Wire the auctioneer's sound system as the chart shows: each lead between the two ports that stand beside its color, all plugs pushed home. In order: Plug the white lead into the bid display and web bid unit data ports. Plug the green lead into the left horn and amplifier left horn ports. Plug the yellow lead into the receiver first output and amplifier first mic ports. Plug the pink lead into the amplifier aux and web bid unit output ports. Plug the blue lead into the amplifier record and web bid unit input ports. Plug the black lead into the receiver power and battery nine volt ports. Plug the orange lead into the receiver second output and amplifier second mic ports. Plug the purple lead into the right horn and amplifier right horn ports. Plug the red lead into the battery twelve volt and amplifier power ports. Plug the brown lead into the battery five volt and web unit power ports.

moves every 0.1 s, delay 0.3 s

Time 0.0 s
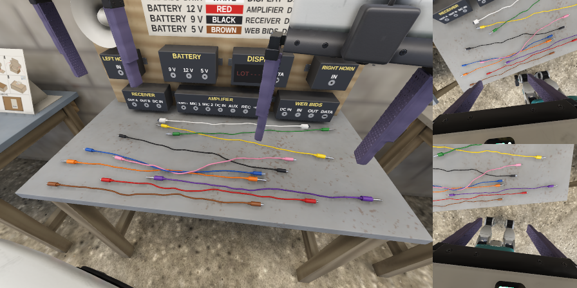C543 R534547298500600500594500467128e594493255 L446538336500600500594500467128e397487281 E520543

hold
B500500505
B500500519
L499500500 B500500536
R498500500 B500500551
L498500500 B500500559
B500500561
L500500499 B500500557
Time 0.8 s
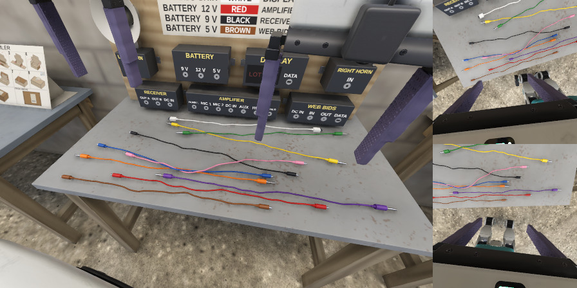C543 R534547298500600500594500467128e595493253 L446538336500600500594500467128e398487283 E520543

B500500547
B500500531
B501500514
R502500500 L502500501 B507500502
L502500501 B520500498
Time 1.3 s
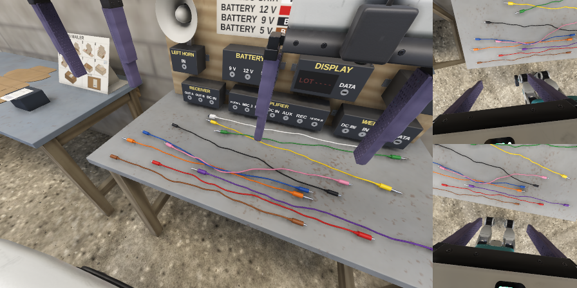C543 R533547298500600500594500467128e595493254 L445538336500600500594500467128e398487282 E520543

B535500499
B547500500
B554500500
B556500500
B554500501
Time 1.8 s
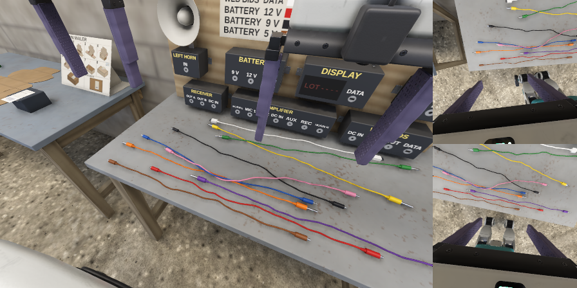C543 R534547298500600500594500467128e594493253 L446538336500600500594500467128e396487279 E520543

B547500501
B536500500
B522500500
B508500498
B501500489
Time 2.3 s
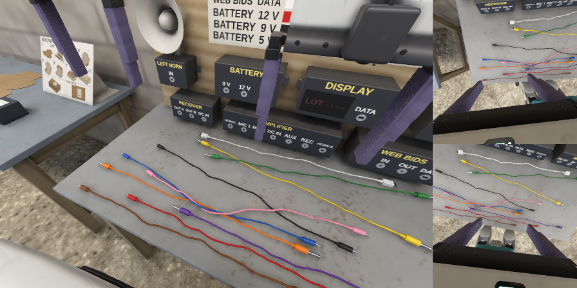C543 R534547298500600500594500467128e594493253 L446539336500600500594500467128e396486278 E520543

B501500478
B503500475
B503500485
hold
hold
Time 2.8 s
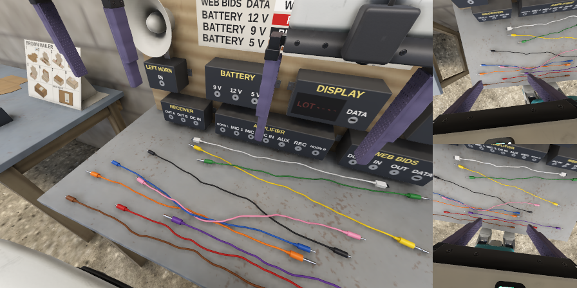C543 R534547298500600500594500467128e594493257 L446538336500600500594500467128e397487280 E520543

hold
hold
hold
hold
E499500
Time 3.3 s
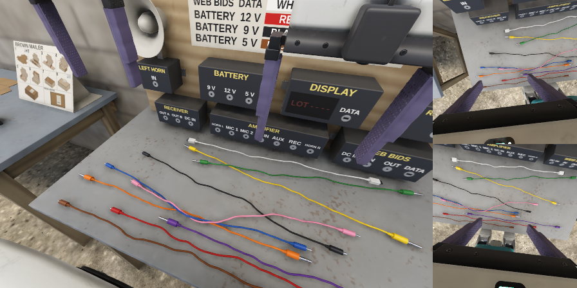C543 R534547298500600500594500467128e594493255 L446538336500600500594500467128e397487281 E520543

E486507
E461521
E436534
E426539
E439531
hold
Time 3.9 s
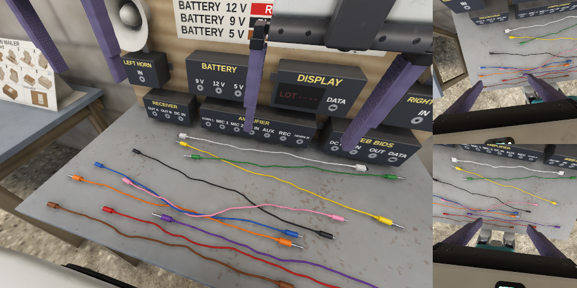C546 R527546301500600500597500476128e592492265 L436537331500600500597500476128e393486272 E514546

hold
hold
hold
hold
hold
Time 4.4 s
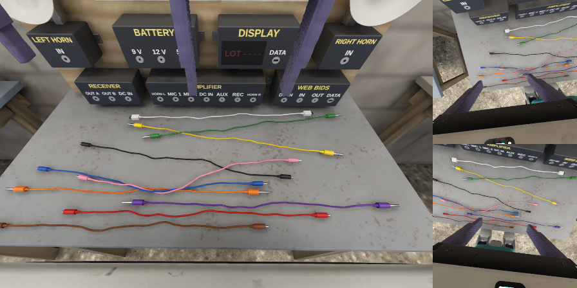C553 R509543307500600500600500501128e580490288 L413535314500600500600500501128e386483245 E500554

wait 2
L498501500500499500500
L496502499500498500500
L493503499501497500500
L491505498501496500500
L489507497501494499500
L486508497501493499500e494504491
L484510497501492499500e494504490
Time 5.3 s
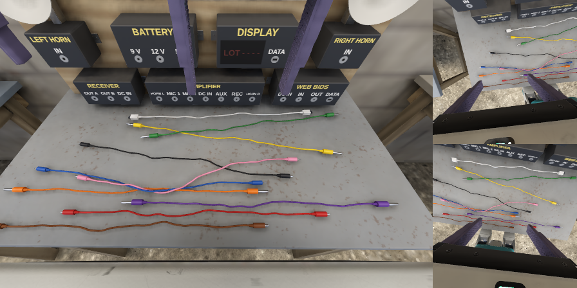C554 R509543307500600500600500501128e580490288 L411536313500600501600500504128e385484244 E500554

L483512495500491499500e491508490
L482515494501490499500e489511489
L481518494501489498500e488512487
L482521493500489497500e488514487
L483523493500489497500e488516487
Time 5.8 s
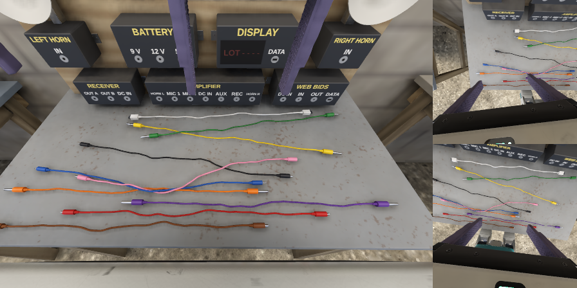C554 R509543307500600500600500501128e580490288 L403541311502600502598498518128e380487239 E500554

L485526492500488497500e487519487
L487529492500488496500e487521487
L491533492500489495500e487524488
L496536493500489495500e487527490
L502538495500490495500e488529492
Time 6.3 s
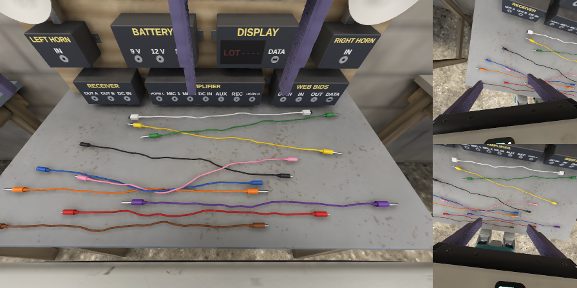C554 R509544307500600500600500501128e580490288 L394553307507600504592492539128e373496231 E500554

L508539504503492493500e489532494
L515537522511496492500e490535497
L521528542519501493500e491537501
L525512555526506495500e494533506
L526496561531508496500e496531506
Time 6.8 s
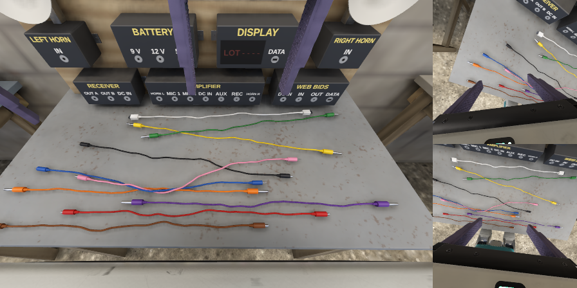C554 R509543307500600500600500501128e580490288 L393573305517598508581481556128e366512226 E500554

L528483563533509497500e499527507
L532471561535510498500
L536462557537511498500e500524510
L540451551539512498500e502522514
L544441542540512499500e503521515
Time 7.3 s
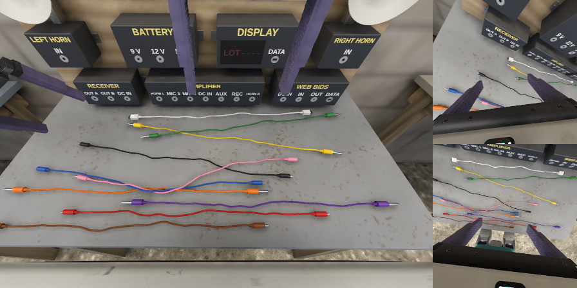C554 R509543307500600500600500501128e580490288 L406578334530581551582451530128e363531229 E500554

L547432532542512501500e504522516
L548426520545512505500e506520519
L544421508550511511500e506517518
L534423499553508519500e506513517
L518436495552501526500e505508514
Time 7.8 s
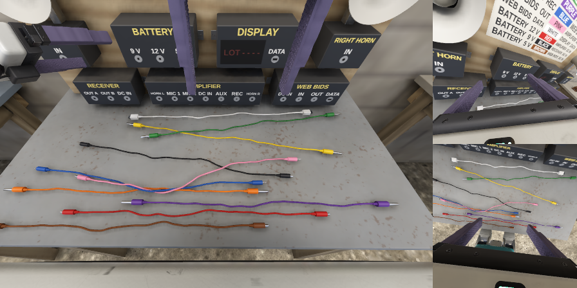C554 R509543307500600500600500501128e580489288 L430550359547529583582449472128e365545237 E500554

L505452495548494531500
L499465495544491535500
L498473496542489537500
L501480495540488537500
L504487493539488537500
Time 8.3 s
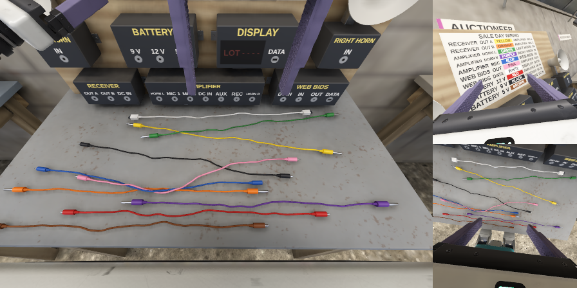C554 R509544307500600500600500501128e580490288 L445514360557473578582529450128e368551246 E500554

L506495493538489538500
L508502494537490539500
L510509495536492540500
L510517496534493540500
L510526498532494539500
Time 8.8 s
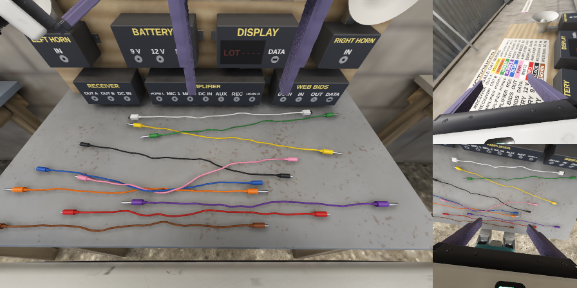C554 R509543307500600500600500501128e580490288 L446504356567463565536592516128e368548248 E500554

L513538500528498538500
L523554498520504537500
L535571492510511535500
L542582483501516531500
L542583476497518527500e510499522
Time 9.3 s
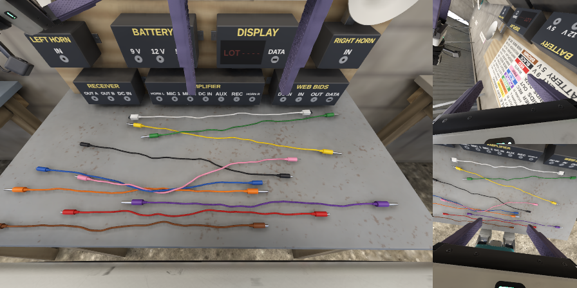C554 R509543307500600500600500501128e580490288 L453516355582484554466563570128e368546251 E500554

L539578470497520527500e512495525
L534570466501522530500e516491530
L527561467505524532500e519488532
L517552471508525532500e522483533
L506545478510524532500e523479531
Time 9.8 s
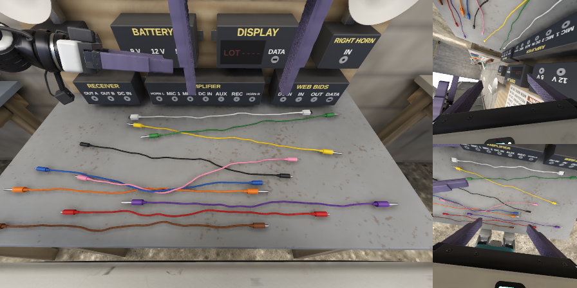C554 R509543307500600500600500501128e580489288 L474559344591532527462535586128e373545263 E500554

L494538486511522532500e524476529
Re501502499 L484532493511520532500e524473525
L476525500511518532500e524472521
L469518506510516531500e523472517
L462512511510514531500e521473513
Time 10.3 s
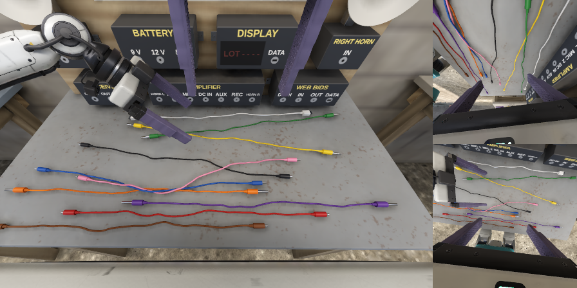C554 R509544307500600500600500501128e580490288 L481587331561579500493506600128e385536280 E500554

L457506513509511531500e521475511
L454500513508508530500e517478507
L453496513507506528500e514479504
L454492511506505526500
L457489510505503523500
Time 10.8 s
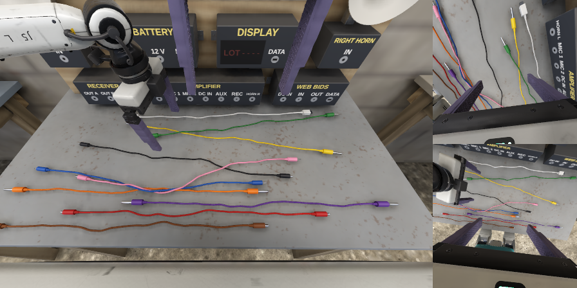C554 R509543307500600500600500501128e580489288 L462596334506600507524492597128e396521288 E500554

L461488508504502520500
L466487507504501518500
L471487506504501516500
L477487505503501513500
L482489503502500510500e506491500
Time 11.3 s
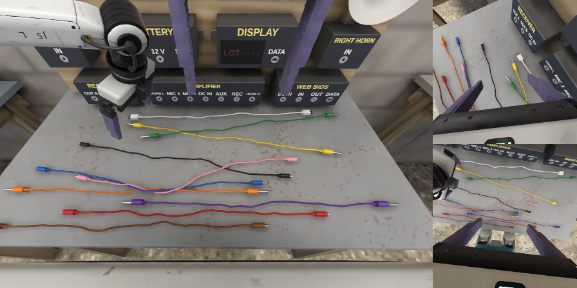C554 R509543307500600500600500501128e580489288 L438591340461590518535496594128e402513289 E500554

L486492502502500508500
L491494502501500505500
hold
L499499500500500501500
hold
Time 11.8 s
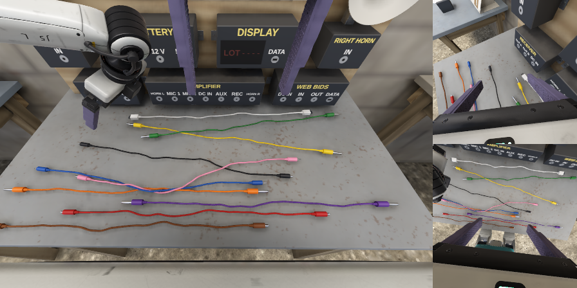C554 R509543307500600500600500501128e580489288 L425585342442578523536499593128e404509289 E500554

hold
R506502502501501500500 L500501501500500500460
R513505504503503499500 L500502503500500500460
R524510506505506498500 L501502505500500500460
R533514509508508497500 L500503507
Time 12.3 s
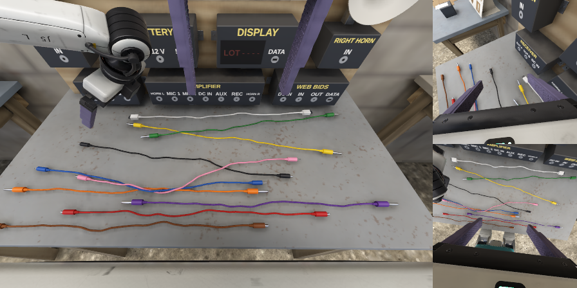C554 R509543307500600500600500501128e580489288 L424584342440577523536500593128e404508289 E500554

R540517511509509496500 L500505509500500500460
R544518512510510496500e533505485 L500505510500500500460
R546518512511510496500e533506483 L500505510500500500460
R547518512510510496500e532508483 L500505509501500500463
R546518512510511496500 L500505509
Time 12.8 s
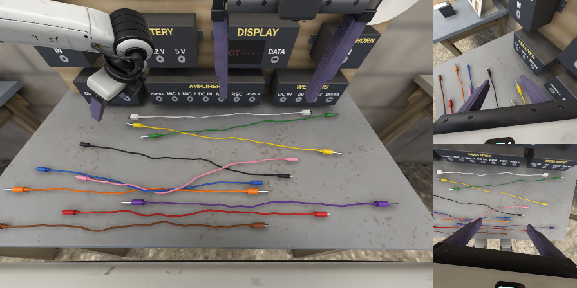C554 R523550311505599511599496489128e592492284 L424586346440577523536500593088e406510291 E500554

R546518512510511496500 L500505510
R547518512510511496500 L500504510
R547518511511511495500 L500504510
R547517511511510495500 L500505510
R546517511510510496500e522517481 L500505510
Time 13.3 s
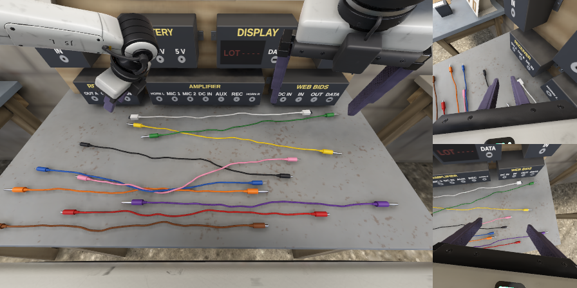C554 R549560318515594529595494468128e610497275 L424589351440576523536500593034e408512293 E500554

R547518511510511496500e520517481 L500505510
R546517511511511496500 L500505509
R543516510510510496500 L500506510
R538514509508508496500 L500508511
R528510507506506497500 L500512513
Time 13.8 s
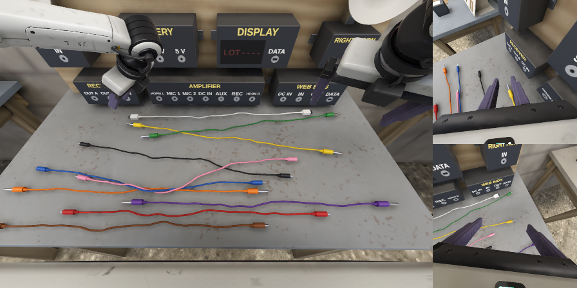C554 R575570325529585543586496449128e623507265 L424591357440576523536500593034e411514295 E500554

R518506504504504498500 L501516514
R508503502502502499500 L500518514
R502501500 L500517513
L500512510
L500507506
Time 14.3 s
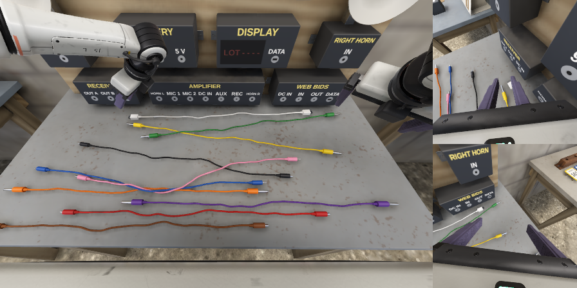C554 R593576329540577549578500437128e630517258 L424597363440576523536500593034e415519298 E500554

L500503503
L500502501
hold
hold
hold
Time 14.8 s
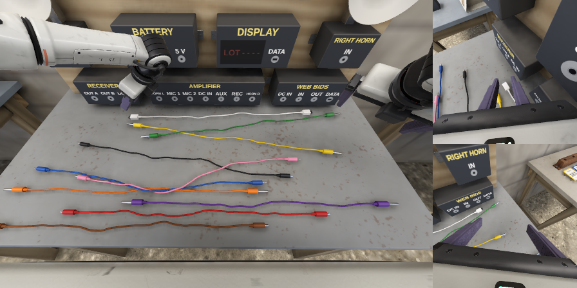C554 R593577329540577550577500437128e631517258 L424603368440576523536500593034e419523300 E500554

L500508500
L500517500499500500500
L501522499
L501524499
L501522500
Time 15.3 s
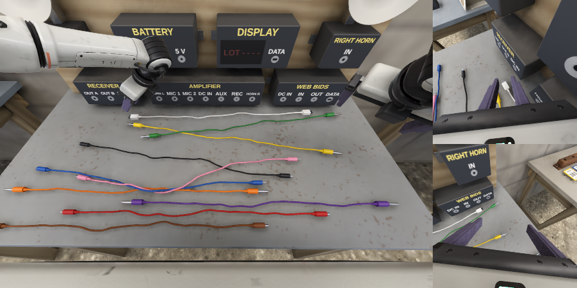C554 R593577329540577550577500437128e631517258 L424606368440576523536500593034e419524300 E500554

L501517500
L500513500
L500510500
hold
hold
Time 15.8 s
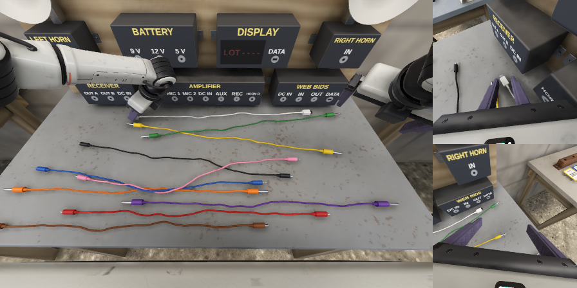C554 R593577329540577550577500437128e631517258 L425617368440577523536501593034e421531301 E500554

R500500501
L500502500500500499466
hold
hold
hold
L500502500
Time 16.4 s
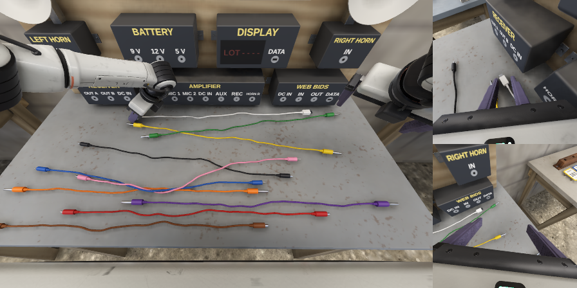C554 R593577329540577550577500437128e630517258 L424618368440576523536500593034e422533301 E500554

hold
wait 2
L499499497
L498496492
L496489486
L495483482
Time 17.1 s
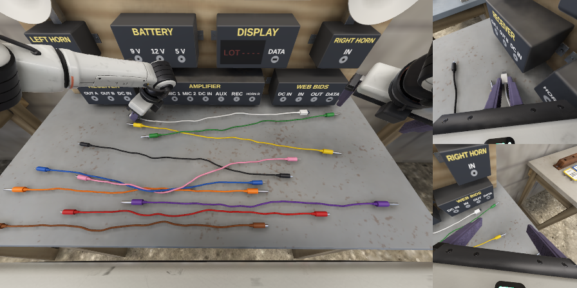C554 R593577329540577550577500437128e630517258 L424618368440577523536500593017e421532301 E500554

L493481479
L491481476
L486481474
L481482472
L478483471
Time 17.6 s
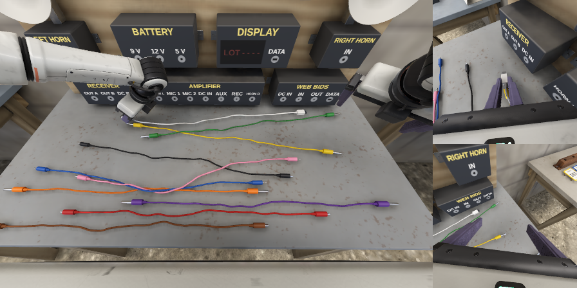C554 R593577329540577550577500437128e631517258 L422611358441577524536499593017e413526298 E500554

L475483471e472483479
L475482470
L475482470
L475483470
L475483470
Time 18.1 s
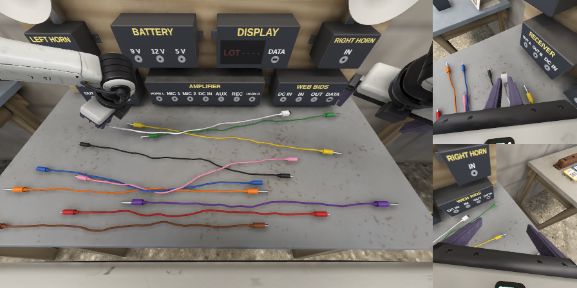C554 R593577329540577550577500437128e631517258 L411601342441577524537499593017e398517288 E500554

L476483471
L478485474
L483489481
L489493488
L495496494
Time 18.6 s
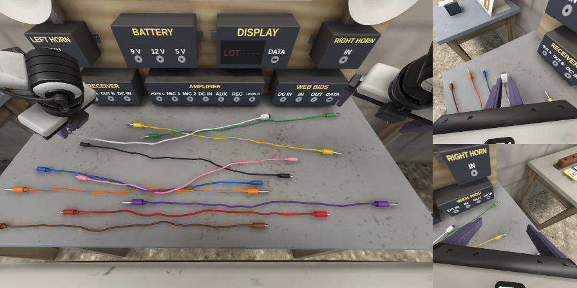C554 R593577329540577550577500437128e631517258 L398591326441577524537499593017e381513271 E500554

hold
hold
hold
R495502502500501500460
R488503506500502500460
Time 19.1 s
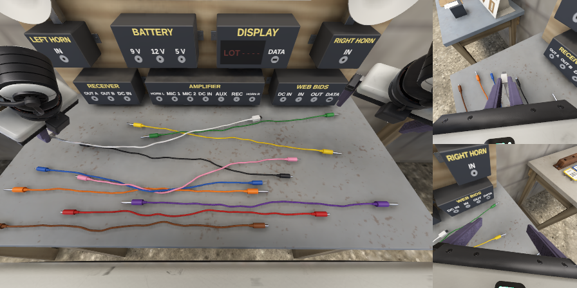C554 R593577329540577550577500437128e631517258 L393589321440577523536500593017e376514263 E500554

R479506512500504500460
R471509517500505500460e469484541 L501500501
R464511520500506500460
R460511521500507500460
R458512522500507500480 L501501500
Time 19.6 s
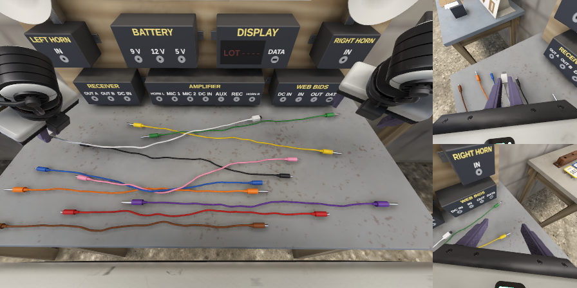C554 R586579333543577548574500433083e626514266 L394589321440577523536500593017e376513263 E500554

R458512523501506500500
R459512523501506500500 L501500500
R460511523500506501500
R460511523500506501500 L501500501
R460511523500506500500
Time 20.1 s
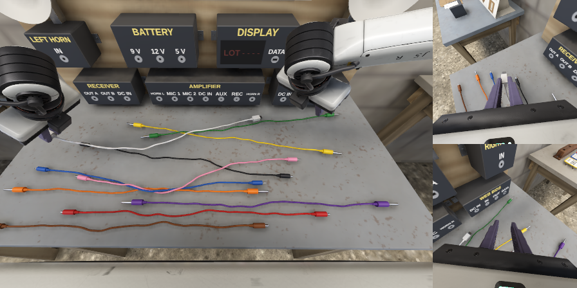C554 R564585345549576542565500424035e601511290 L394589321440577523536500593017e377513264 E500554

R462512523501505500500 L501500500
R466513523501505501500 L501500500
R475516521501504501500
R484518520501502500500
R492519517
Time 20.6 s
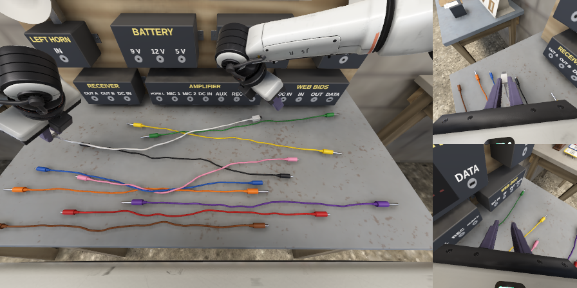C554 R542592357554577535555499416035e573518302 L395589321440577523536500593017e377513264 E500554

R497518514
R501513509
R501507505
R500503503
hold
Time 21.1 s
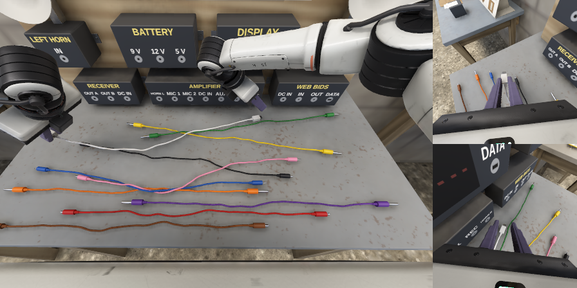C554 R536602366555577533551500414035e558527305 L395589322440577523536500593017e377513265 E500554

R500501501
hold
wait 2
R500508500500500500496
R500517499500501500500
R500523499
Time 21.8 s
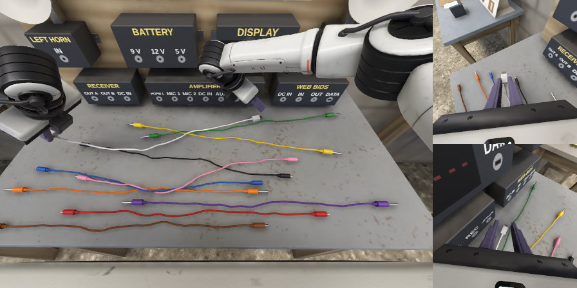C554 R536604367555576534552500415035e558529305 L395589322440577523536500593017e377513265 E500554

R500523500500501500500
R499521500
R499517500
R500513500
R500510500
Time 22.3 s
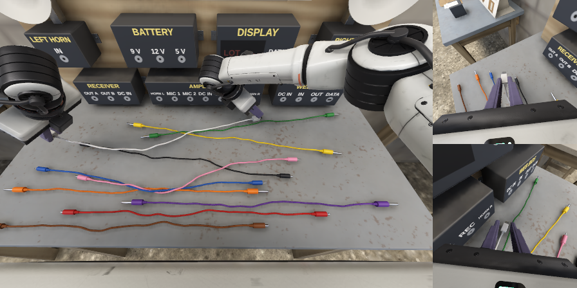C554 R536612367556577532551500414031e556534305 L395589322440577523536500593017e377513265 E500554

R500505500
R500505500
R500505500499500501469
hold
hold
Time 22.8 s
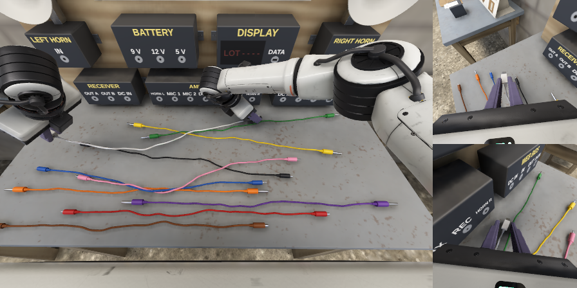C553 R535618367556576533550500414031e554538305 L395589322440577523536500593017e377513265 E500554

R499505501501499501500
hold
hold
hold
hold
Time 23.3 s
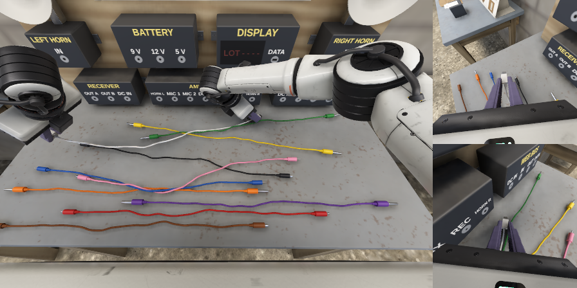C553 R536618367556576532550499414017e554538305 L395589322440577523536500593017e377513265 E500554

R498500499
R496494495
R495484489 L502500501
R496473485500499500500 L505498501500501500500
R500471484499495500500 L514497504500504500500
R505473484499491500500 L525496508500507500500
